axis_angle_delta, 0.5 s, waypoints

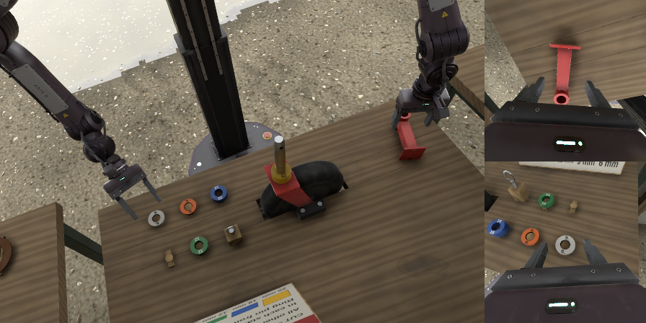R 350 -356 784, 70 21 -68, 28 -96 0, 70. L 457 437 815, 0 0 -100, -39 -92 0, 80. Base. Camera 858 -140 1614, -53 10 -84, 38 92 -13

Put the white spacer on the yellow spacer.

right position: 1.8 0.8 -3.4; rotation: -1.00 -0.02 -0.03 0.1
left position: 0.0 0.0 0.0
base: 0.0 0.0 0.0
